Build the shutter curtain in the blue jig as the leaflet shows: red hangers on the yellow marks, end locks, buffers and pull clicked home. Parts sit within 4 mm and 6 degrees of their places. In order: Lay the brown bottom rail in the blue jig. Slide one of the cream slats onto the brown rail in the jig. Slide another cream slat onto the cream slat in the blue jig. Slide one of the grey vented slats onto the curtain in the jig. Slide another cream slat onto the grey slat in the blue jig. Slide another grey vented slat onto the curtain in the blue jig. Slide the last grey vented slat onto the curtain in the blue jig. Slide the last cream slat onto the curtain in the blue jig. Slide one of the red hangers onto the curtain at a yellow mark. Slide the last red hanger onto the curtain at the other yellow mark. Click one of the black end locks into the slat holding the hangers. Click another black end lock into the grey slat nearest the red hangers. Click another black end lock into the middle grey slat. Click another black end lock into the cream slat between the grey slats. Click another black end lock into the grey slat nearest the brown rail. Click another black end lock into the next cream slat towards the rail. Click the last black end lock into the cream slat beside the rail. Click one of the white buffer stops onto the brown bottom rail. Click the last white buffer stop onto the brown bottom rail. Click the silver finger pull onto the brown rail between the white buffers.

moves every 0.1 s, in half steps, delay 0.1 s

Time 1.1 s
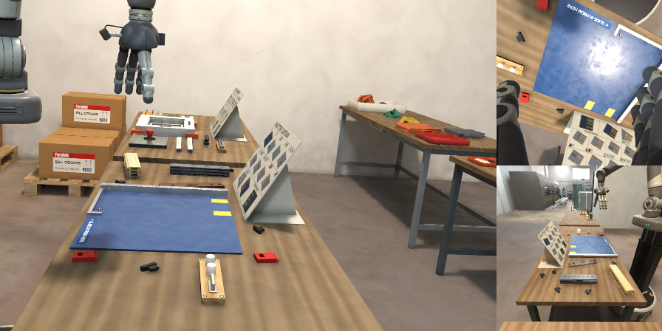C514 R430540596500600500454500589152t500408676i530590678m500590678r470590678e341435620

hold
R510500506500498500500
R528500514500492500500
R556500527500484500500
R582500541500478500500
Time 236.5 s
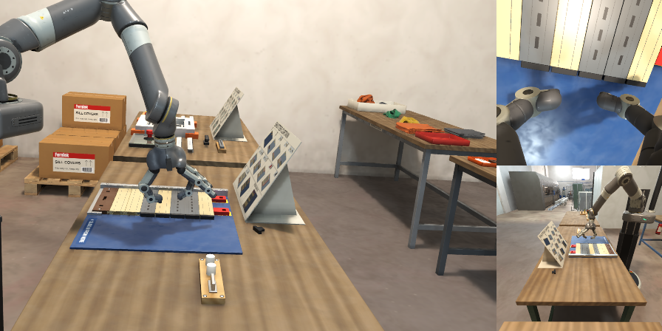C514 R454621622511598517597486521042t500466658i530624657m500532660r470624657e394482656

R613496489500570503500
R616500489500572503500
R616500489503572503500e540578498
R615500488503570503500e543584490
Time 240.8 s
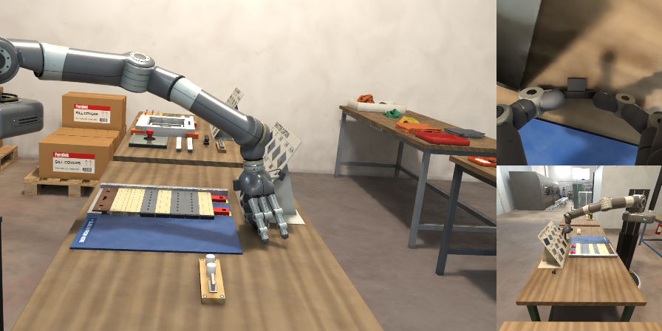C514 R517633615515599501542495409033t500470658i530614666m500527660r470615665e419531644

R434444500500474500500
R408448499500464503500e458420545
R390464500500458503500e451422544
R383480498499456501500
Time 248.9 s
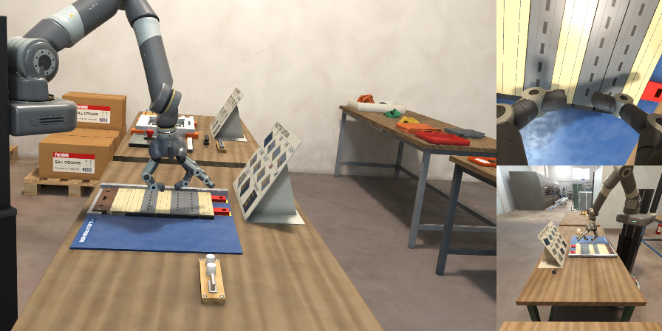C514 R451619639508599511596489527029t500473658i530624657m500525660r470625657e404472675

B535497423
R501500498 B535497424
B533498426
B532498429
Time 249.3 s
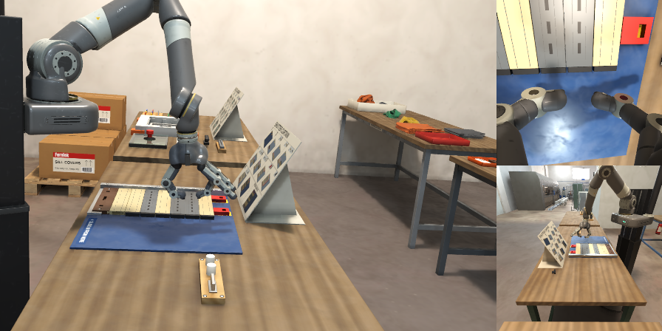C514 R469619622511599509599489503029t500473658i530624657m500525660r470625657e433472669

B530498432
B528498437
B525498444
B522498451
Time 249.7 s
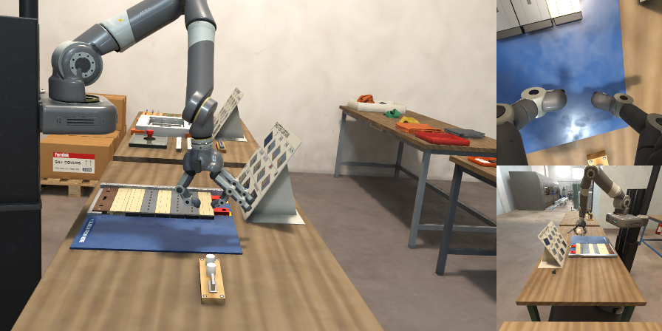C514 R480619604512599506598489482029t500473658i530624657m500525660r470625657e455472658

R498500502 B518499459
B515499468
B511499475
R500498500 B507499483
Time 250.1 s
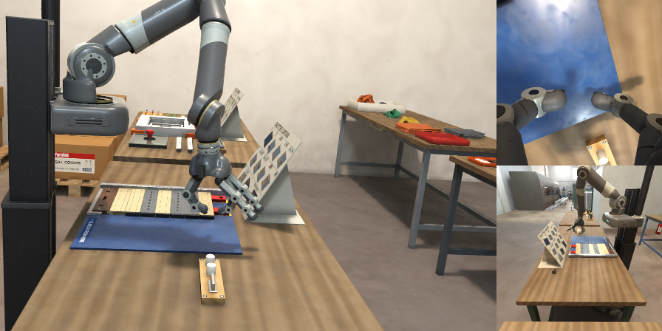C514 R486619593513599505594489469029t500473658i530624657m500525660r470625657e467472649

R500498502 B503499491
hold
hold
hold
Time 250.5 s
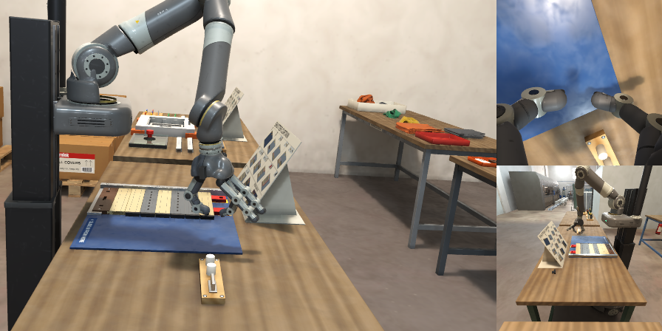C514 R487619590513599504593489466029t500473658i530624657m500525660r470625657e470472647

R501492512500492500500 B500500500
R503480530500480500500
R505464554499468502500
R506452575499456502500
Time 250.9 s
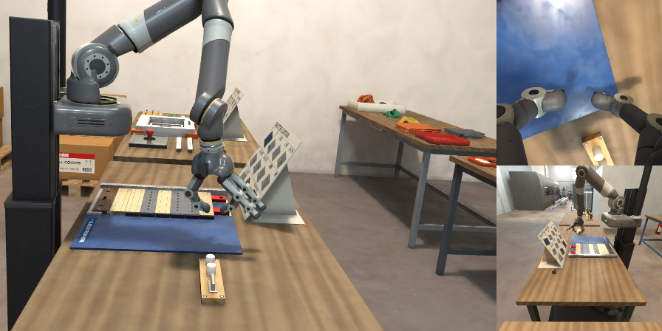C514 R487617593513599505596489473029t500473658i530624657m500525660r470625657e467469648

R504448592499452502500
R499448603497450503500e418450553
R496454608497454503500e417458556
R493460611497458503500e419466549
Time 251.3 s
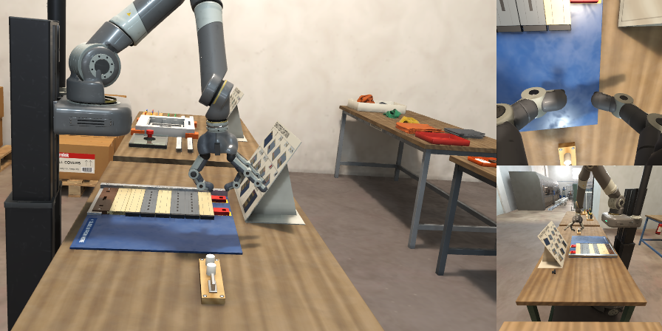C514 R488606613509599507599490509029t500473658i530624657m500525660r470625657e451457658

R489466612497462505500e420472544
R487472613497466503500e422480542
R485480615497472503500e426488543
R481486616497474503500e432494542
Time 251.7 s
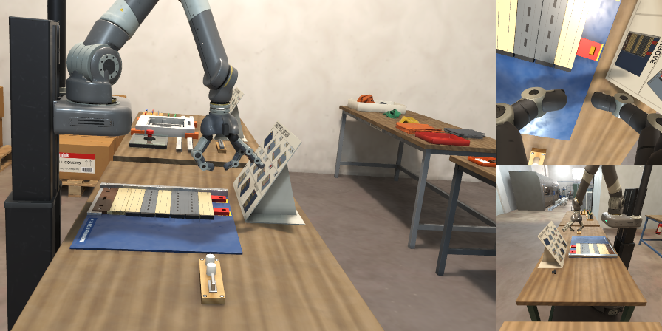C514 R485598638505600506592493539029t500473658i530624657m500525660r470625657e432450669

R481490616497474503500e438500542
R483494615496476501500e443506543
R486498617496476501500e449514544
R486500619496474501500e455520544
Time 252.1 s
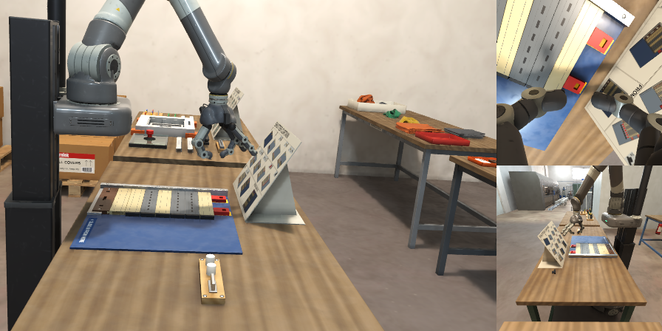C514 R481595664503600503583496556029t500473658i530624657m500525660r470625657e418450679

R488504618498474500500e459524543
R490508618498476500500e466530546
R494510617496478501500e472536546
R498512618496478501500e479540547
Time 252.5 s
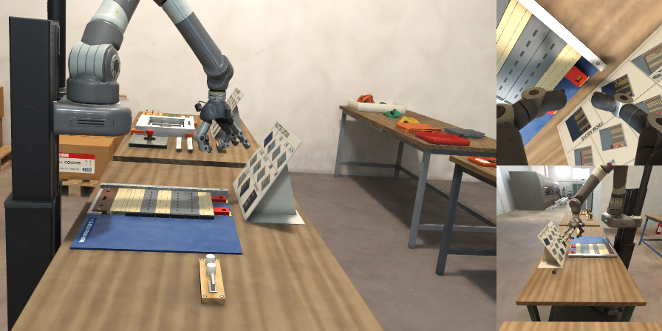C514 R479596691502600500570498571029t500473658i530624657m500525660r470625657e408456689

R504516616496480499500e483546548
R508520615496486499500e489554548
R519526611496494499500e500566551
R533534607498504499500e511576553
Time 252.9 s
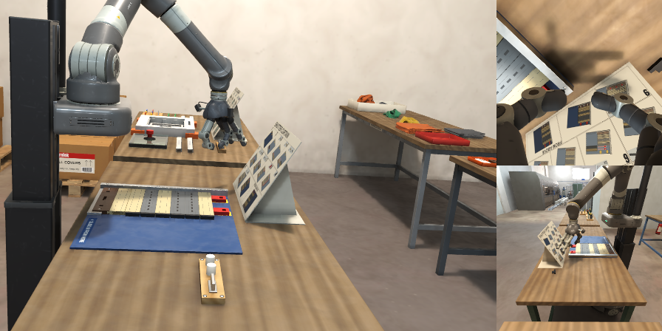C514 R479600717502600496559502580029t500473658i530624657m500525660r470625657e404468701

R548544595498518499500e529590552
R564552583498530499500e545602547
R575558570500542498500e561612538
R582560558500548500500e572614523
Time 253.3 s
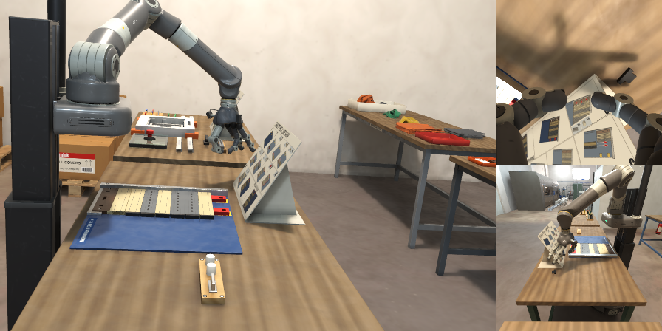C514 R489609739502600491569505572029t500473658i530624657m500525660r470625657e410489713

R582560548502550500500
R575556537501548498500
R557540523501538498500
R538524513504524499500
